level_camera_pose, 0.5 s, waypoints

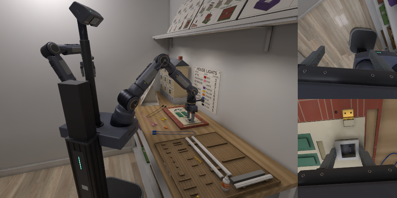R 303 552 1126, -1 100 0, 26 0 -97, 55. L -533 241 1398, 0 100 0, 94 0 -34, 110. Base. Camera 1471, -1 32 95, 100 3 0
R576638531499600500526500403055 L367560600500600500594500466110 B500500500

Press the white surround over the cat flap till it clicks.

R576640532499600500526500403045
